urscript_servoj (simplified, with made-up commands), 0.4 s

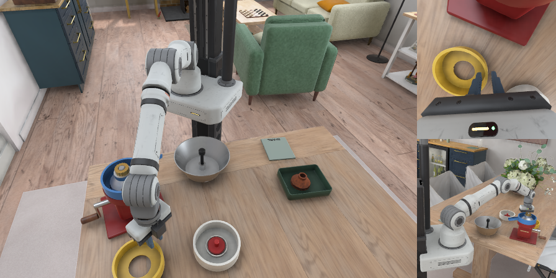R joints -24 66 51 0 63 126, 724 299 63, 0 0 -100, -98 20 0, 21. Torso joints 485. Base. Camera 972 600 756, -67 -35 -66, -47 88 0
servoj([-0.4239, 1.1491, 0.8882, -0.0016, 1.1043, 2.1920])
rq_move(205)
set_torso([0.485])
set_base([0.000, 0.000, 0.0000])

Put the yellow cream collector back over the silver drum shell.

servoj([-0.4234, 1.1887, 0.8839, -0.0015, 1.0700, 2.1915])
rq_move(222)
set_base([0.000, 0.000, -0.0002])
